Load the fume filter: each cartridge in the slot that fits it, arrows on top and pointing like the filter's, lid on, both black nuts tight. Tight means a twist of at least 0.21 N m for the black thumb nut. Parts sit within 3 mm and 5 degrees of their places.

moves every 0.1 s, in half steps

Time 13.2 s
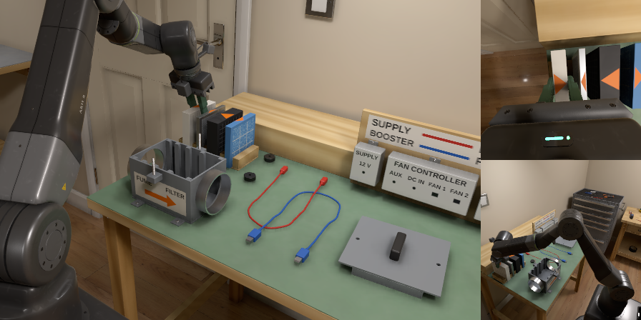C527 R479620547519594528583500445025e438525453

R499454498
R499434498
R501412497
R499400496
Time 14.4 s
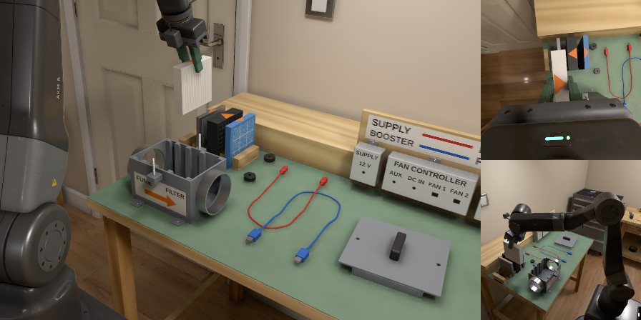C527 R477583521520593531583500445025e433505422

R492498388503500498500
R493498390
R493498390502500499500
R491498391501500497500
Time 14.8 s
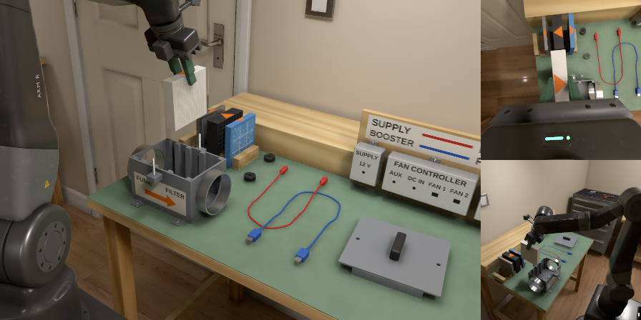C527 R475583497522592533583500445025e429498400

R493500397502500496500
R493506409
R494516428
R496524450500500500500
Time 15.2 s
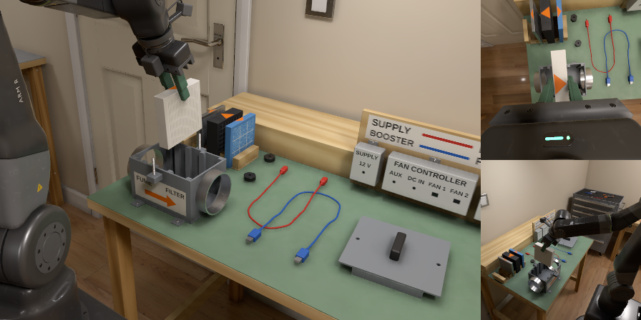C527 R473585479523591534583500445025e426497382

R499528472
R498526487
R499520496
R499512498
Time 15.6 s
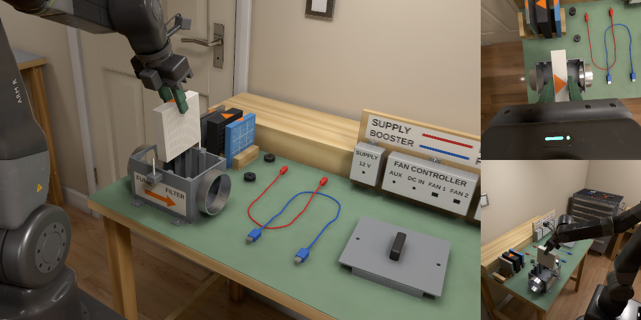C527 R473590476523591534583500445025e425497380

R500506500
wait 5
R500500500
hold
hold
hold
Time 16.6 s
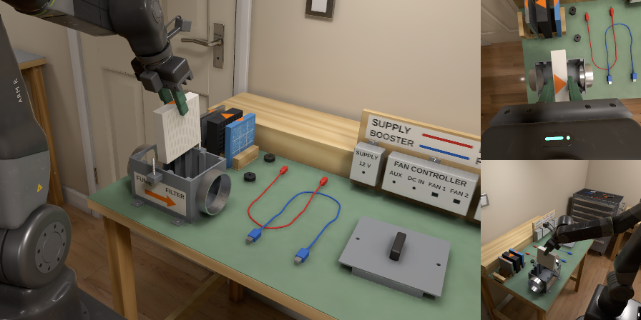C527 R473591476523591534583500445025e425497381

R500502500
R500504500
R500508500
R499512498502502499500
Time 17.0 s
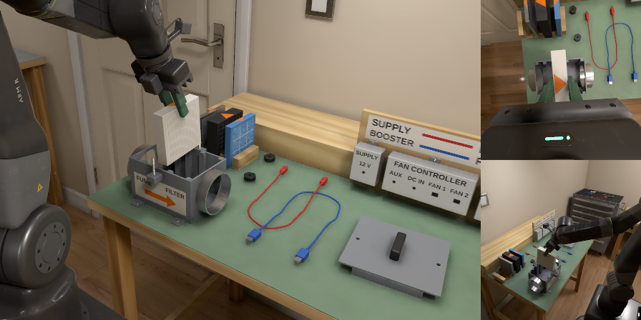C527 R473593476523591534583500445025e426497382

R497514499
R496514498
R498516497
R498516497498500501500
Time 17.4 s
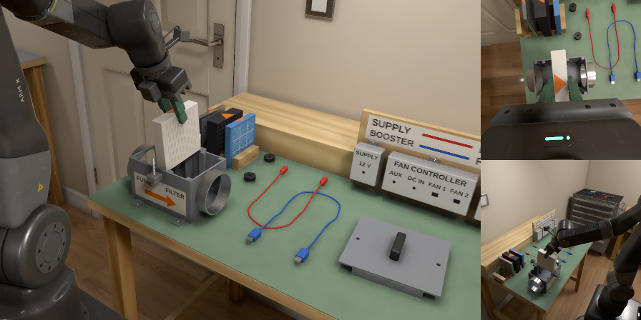C527 R472596476524591535583500444025e426497383

R500518500497500502500
R502524503495500503500
R504534507492500505500
R505542508492500505500
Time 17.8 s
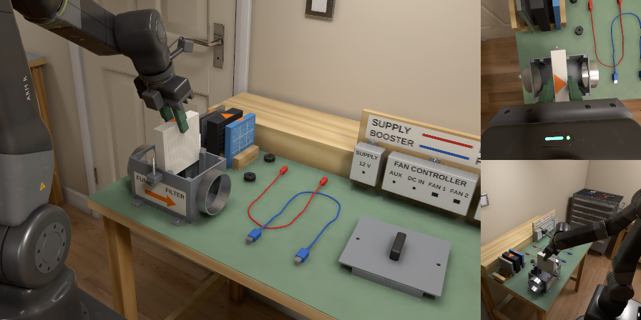C527 R473603477521593530583499444025e427497389

R504550507493500504500
R504556502
R502558499
R500556500
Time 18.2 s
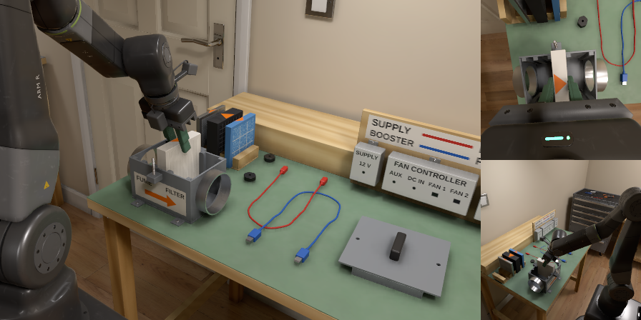C527 R474615478519594528583499444025e430498399

R500544500
R500530500
R500518500
R500510500
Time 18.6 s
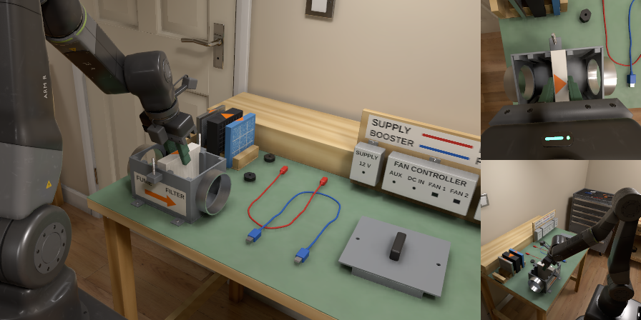C527 R474621478520594528583499444025e432500406

hold
hold
R502502499498500501510
R502502499498500501505
R500502500500500500500
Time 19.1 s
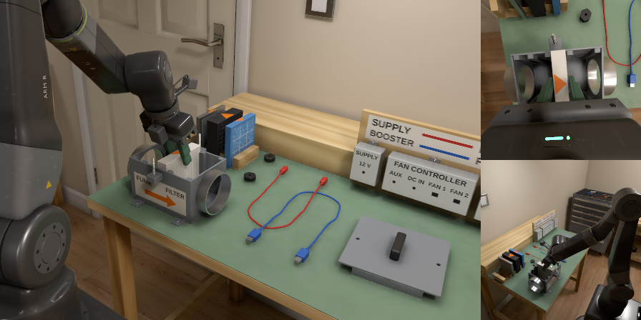C527 R474621478519594528583500444035e432500406

R500502500
hold
hold
hold
hold
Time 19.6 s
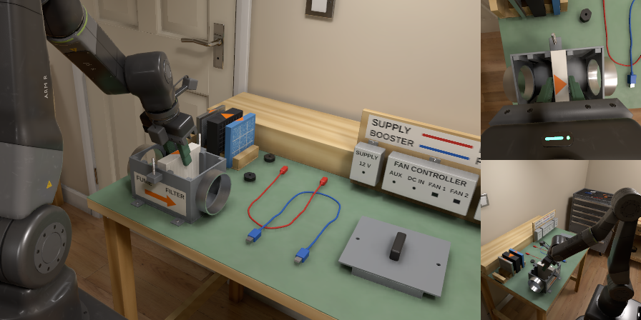C527 R474622478519594528583499444030e432500406

hold
hold
R501492497
R501482497
R499468498
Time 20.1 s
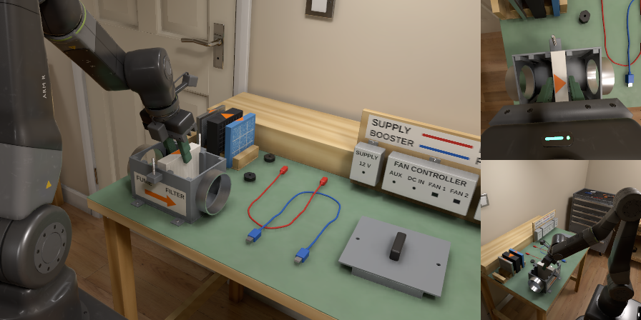C527 R474619478519594528583499444030e431499404

R498458501
R501448509498500501500
R506446520497500502500
R510454537495500503500
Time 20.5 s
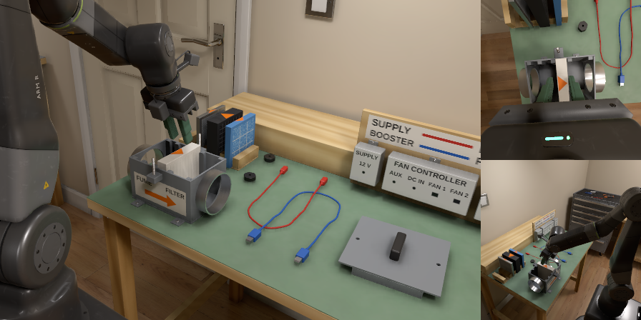C527 R474608481518595527583500444030e430498399

R511466553493500504500
R513482571490500507500
R517492584488500508494
R520498592488500508500
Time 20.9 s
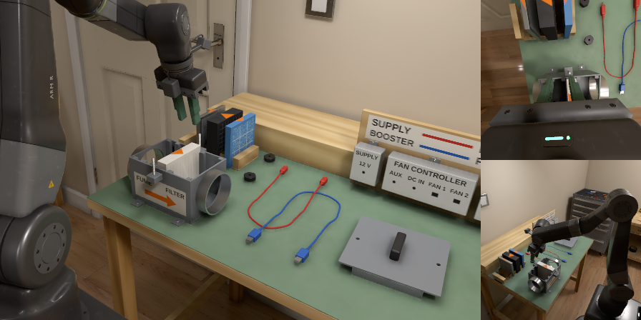C527 R478604498513597519583499444030e433501411

R520500592488500508500
R520500592489500509500
R521500594489500509500
R519500595488500508500
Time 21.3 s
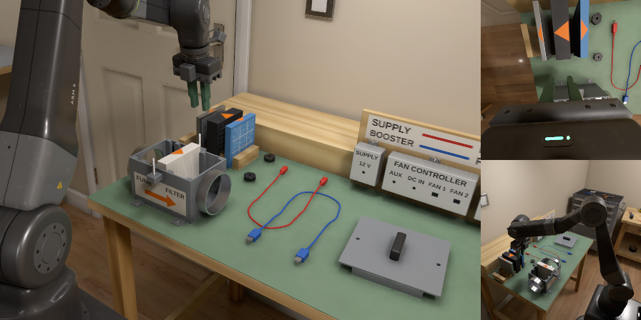C527 R483605519507599510583500444024e440511433

R520500592488500508500
R517504584490500507500
R515508571493500507500
R512510554494500506500
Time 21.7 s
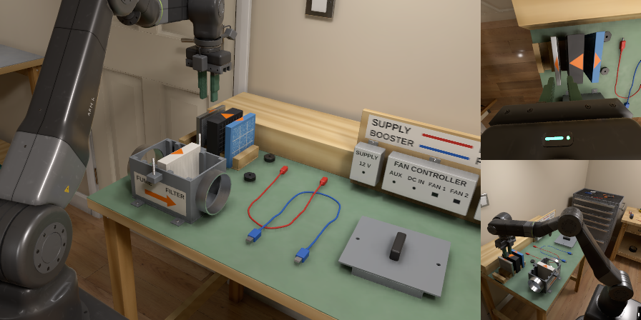C527 R486606536501600502583500444024e445525452

R508510538495500503500
R504510521
R503508508
hold
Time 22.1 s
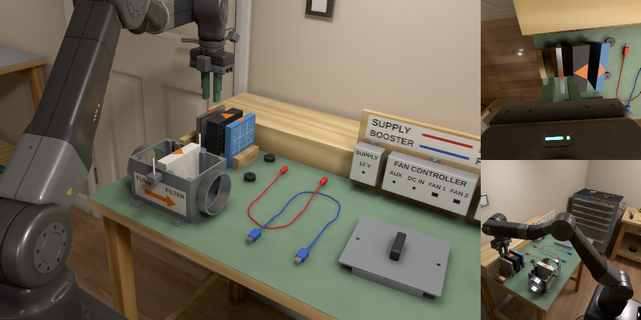C527 R487608541500600500583500444024e447532459

hold
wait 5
R501502497
R501506497
R499516498
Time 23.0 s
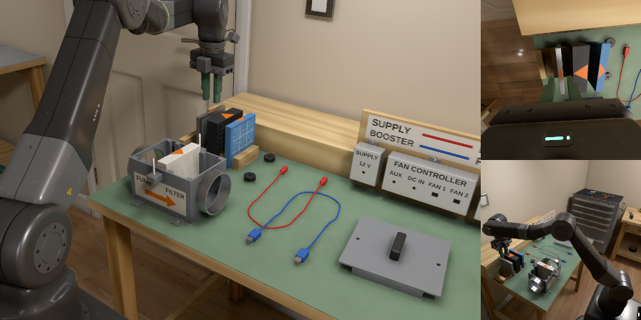C527 R487609541500600500583500444024e447532459

R499524498
R499532498
R501536497
R501534497
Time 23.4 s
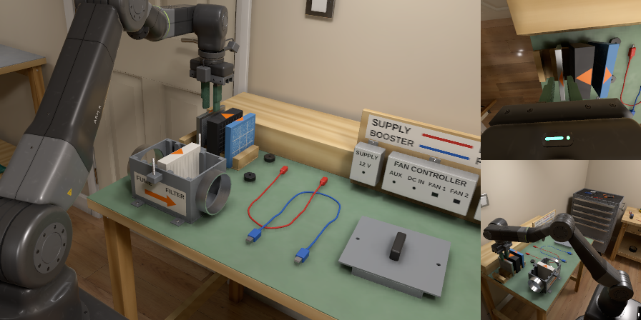C527 R487616541500600500583500444024e448534460

R501526497
R499518498
R499510498
hold
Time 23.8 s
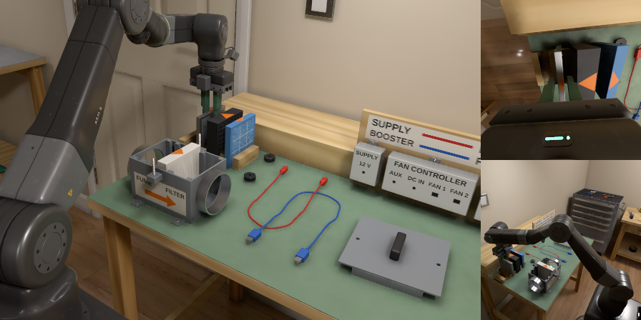C527 R487621541500600500583500444024e448535461

hold
R501498497500500500476
hold
hold
hold
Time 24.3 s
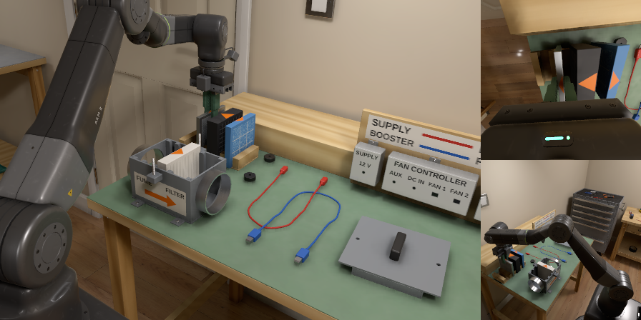C527 R487621541500600500583500444011e448535461

hold
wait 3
R501490497
R501478497
R501458497
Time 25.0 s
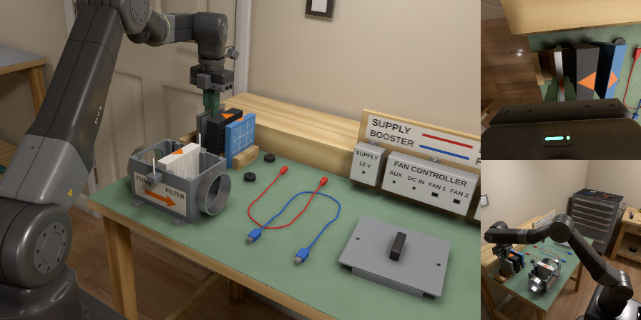C527 R487619541500600500583500444011e448534461

R499440498
R499420498
R501406497
R499402496500496500500
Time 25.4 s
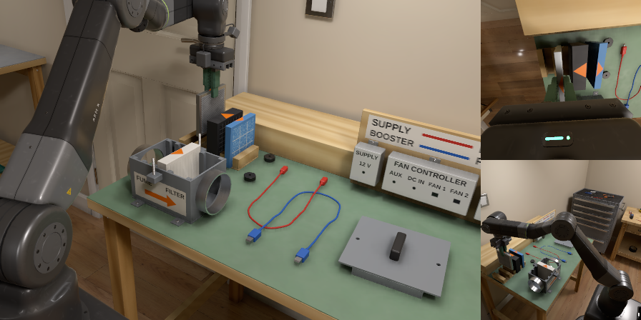C527 R487603541500600500583500444011e447531458

R497406492500492500500
R493420486498480501500
R489436476498464501500
R483458463500448500500
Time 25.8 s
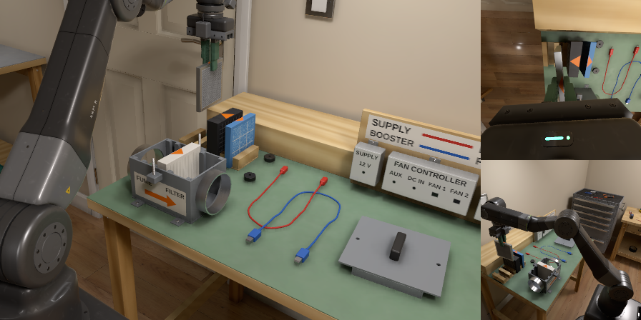C527 R486585538500600499591500459011e446528455

R478474455498436501500
R476486449498424501500
R474496445497416499500
R472498442497414499500
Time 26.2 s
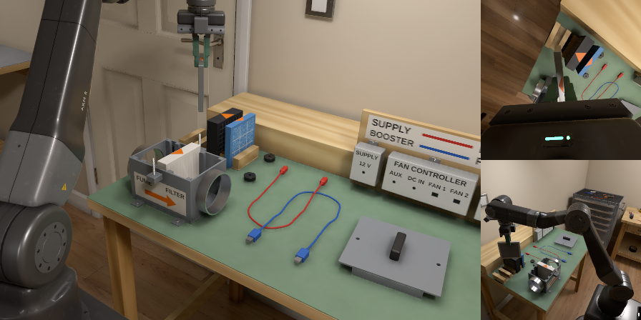C527 R480582528500600498599500514011e442518444

R473498444497414499500
R476498444497414499500
R475498443499414498500
R473498444499414498500
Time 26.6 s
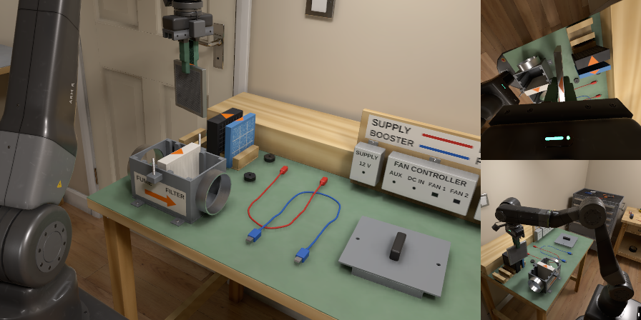C527 R475582516503600498570500572011e437510433

R473496444498414497500
R474498445498416497500
R474498445499416498500
R474498445499414498500
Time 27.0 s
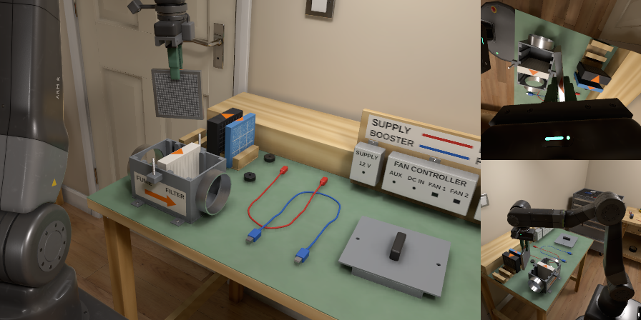C527 R468582504506600499512500599011e433504420

R474496445501414497500
R472496446502414499500
R472498446502416499500
R476504451501424497500
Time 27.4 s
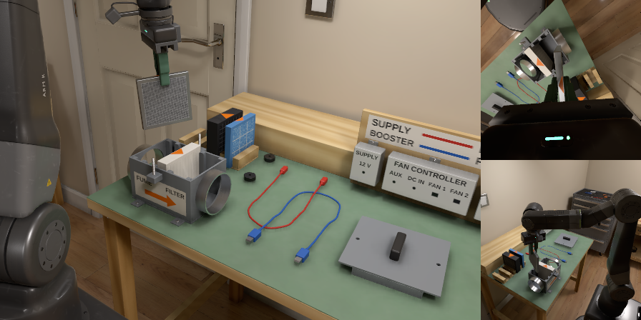C527 R462582493506600504449500586011e429500406

R477510458501434497500
R482518469500448500500
R489522476500464500500
R494524487500480500500
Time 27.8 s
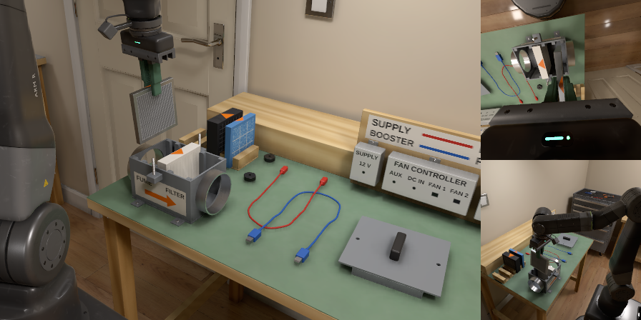C527 R459586485505600507419500559011e428498398

R497524495500492500500
R499520498500498500500
R502512499
hold
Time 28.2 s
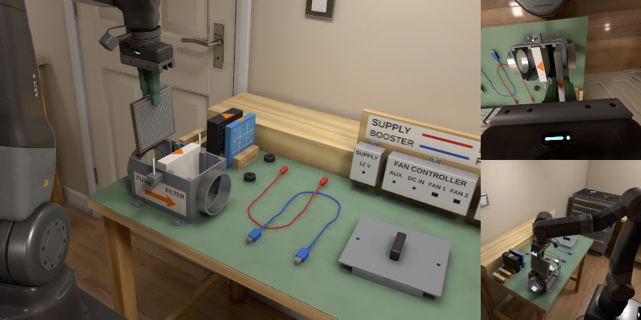C527 R458591485505600507417500556011e428498399

hold
hold
R499502498
R499504498
R500510500
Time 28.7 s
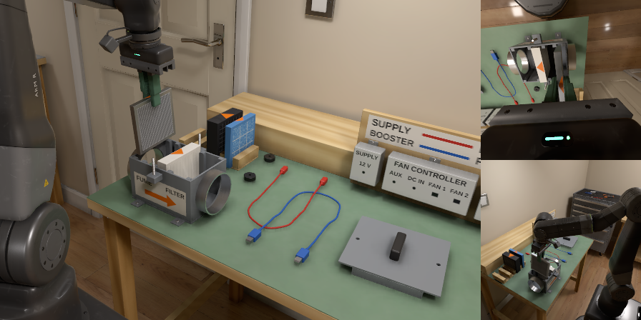C527 R458591485505600507417500556011e428498399

R500512500
R499514498
R499514498
R498514497
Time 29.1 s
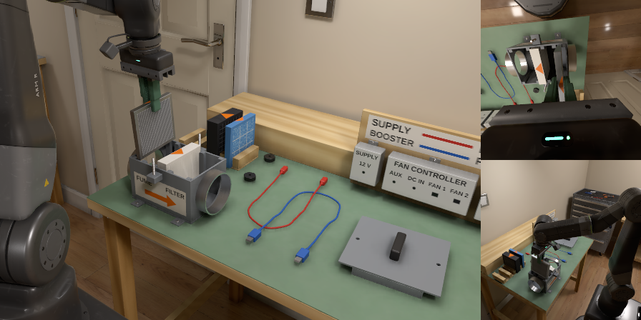C527 R458595485505600507417500556011e428499401

R499514496
R502518499497500502500
R504526502495500503500
R503534505492500505500
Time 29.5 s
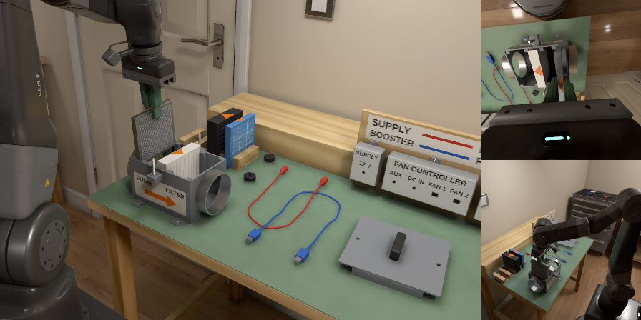C527 R458599485504600505417500556011e429499404

R503540505492500505500
R503548505493500504500
R504556502495500503500
R502558499
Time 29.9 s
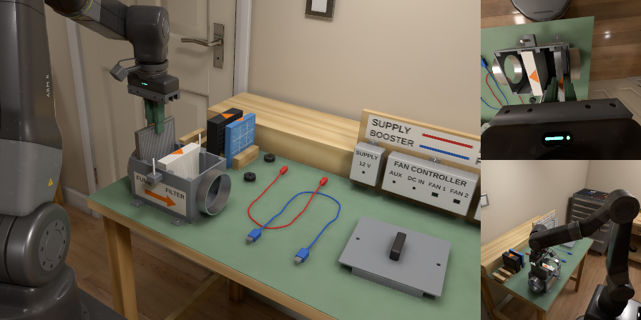C527 R459610486500600500417500556011e431502414

R500556500
R499546498
R499532498
R501516497
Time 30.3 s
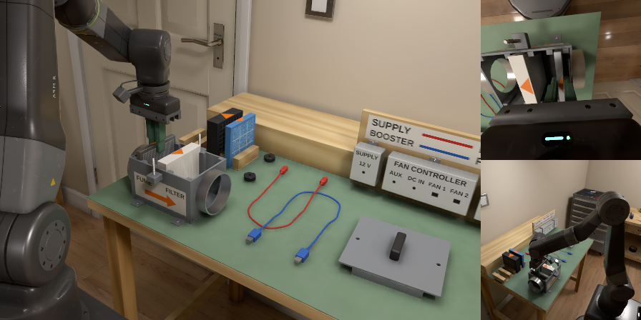C527 R459620487500600500417500556011e432504420

R501506497
hold
R499502498
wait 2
R501502497500500500510
R501502497500500500505
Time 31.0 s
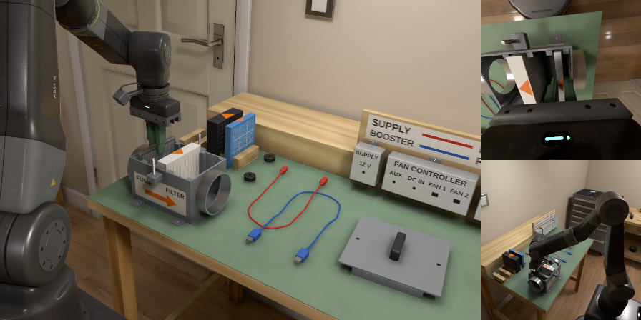C527 R459621486500600500417500556011e432504420

hold
hold
R500502500
hold
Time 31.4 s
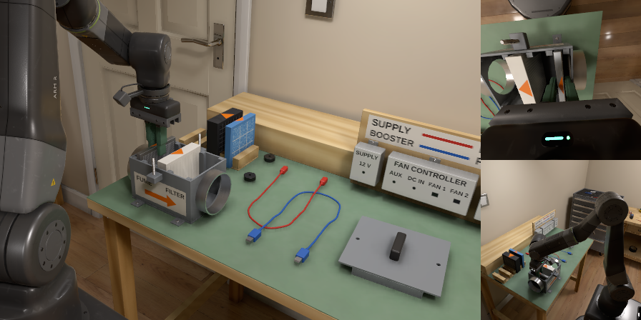C527 R459622487500600500417500556016e432504420

hold
hold
R501490497
R501480497
R499466498
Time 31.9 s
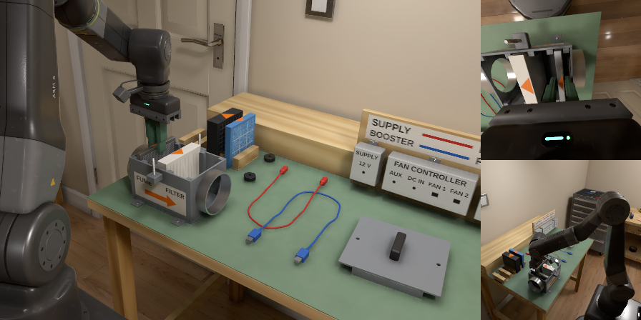C527 R459619487500600500417500556016e432504419

R500454500
R508446509
R518444520
R530454535
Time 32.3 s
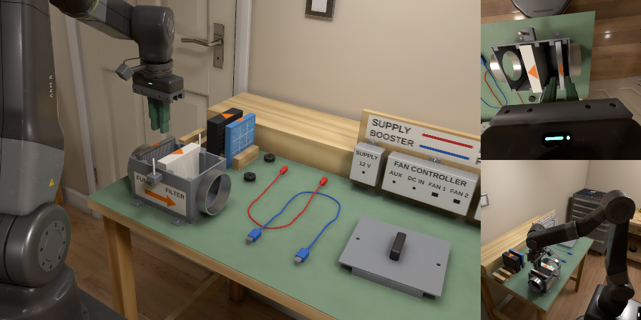C527 R462607490500600500417500556016e431502415

R540468550
R551484564
R559494576500500500532
R564500580
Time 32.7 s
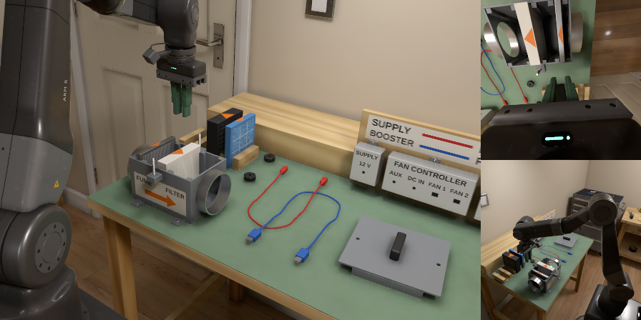C527 R474604505500600499417500556016e436507426

R565500582
R565500582
R564500580
R560504573
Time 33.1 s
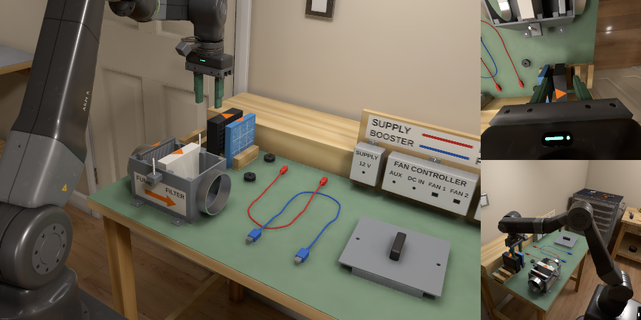C527 R488604523500600499417500556048e445518443

R551508564
R540510550
R528512536
R518510520
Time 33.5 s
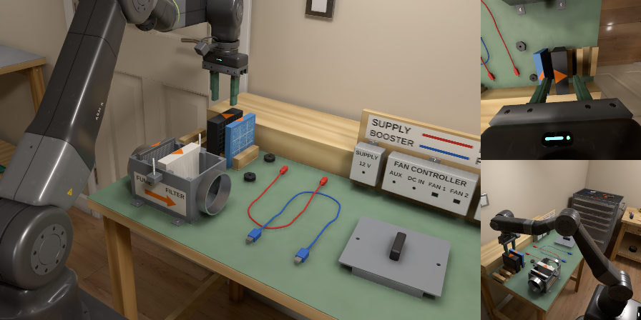C527 R496607534500600499417500556048e451529454

R507508507
R503504501
hold
hold
hold
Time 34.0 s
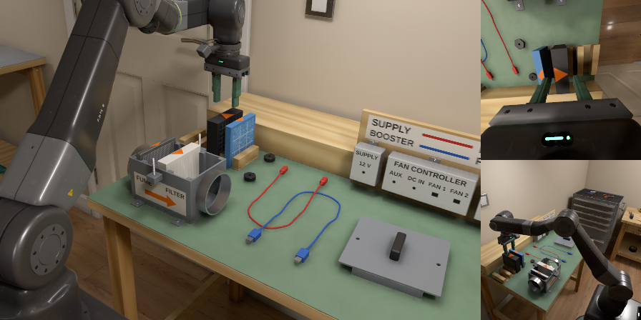C527 R497608534500600500417500556048e452530456

R499502498
R499508498
R499518498
R500526500
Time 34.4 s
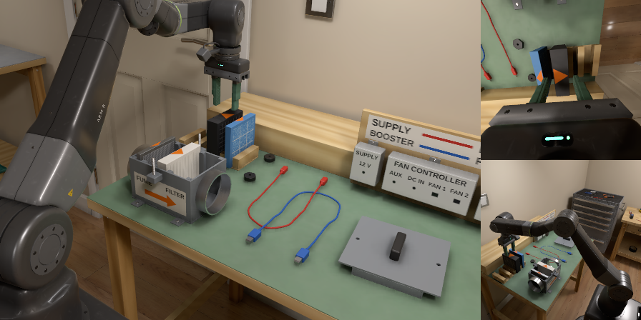C527 R497611534500600500417500556048e452531456

R500532500
R502534499
R502532499
R501528497
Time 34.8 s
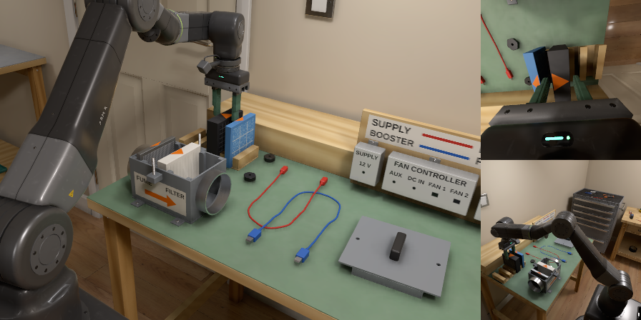C527 R497619535500600500417500556048e453533458

R499520498
R499510498
R499504498
hold
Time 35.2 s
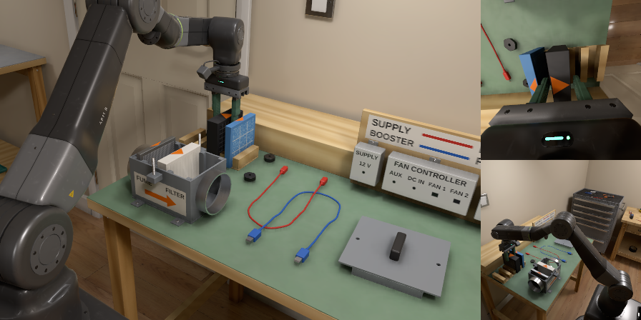C527 R497621535500600500417500556048e453534459

hold
R501498497501500502460
R501498497501500502460
R501498497500500500460
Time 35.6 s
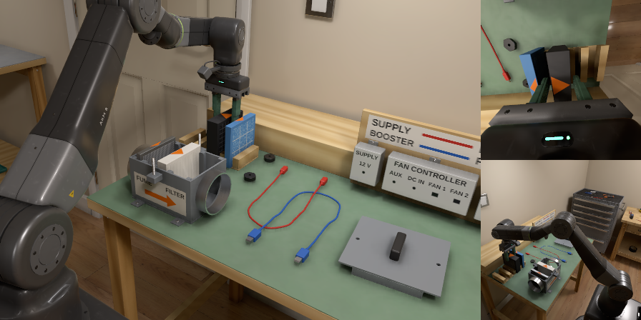C527 R497621535499600500417500556048e453534458

R499498498
R499498498502500499460
R499498498502500499490
R499498498500500500490
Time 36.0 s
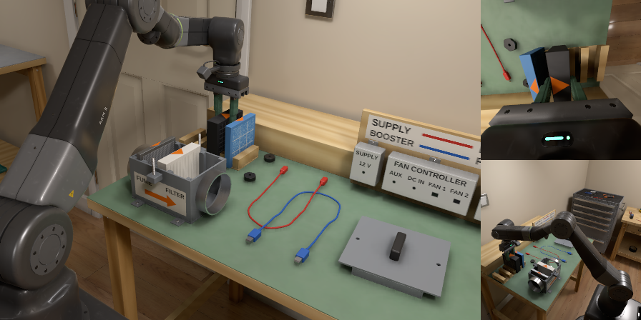C527 R497621535500600500417500556036e453533458

R500498500500500500490
hold
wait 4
R501488497
R501476497
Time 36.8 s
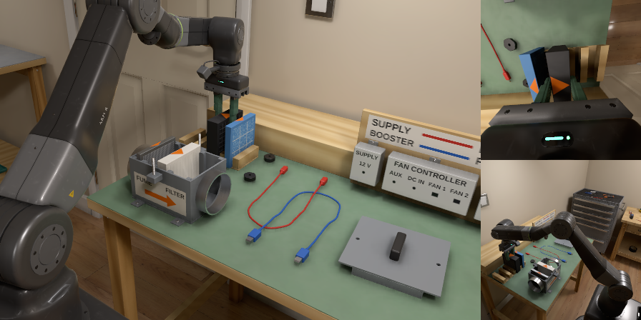C527 R497621535500600500417500556036e453534458

R501456497
R499438498
R499418498
R499406496
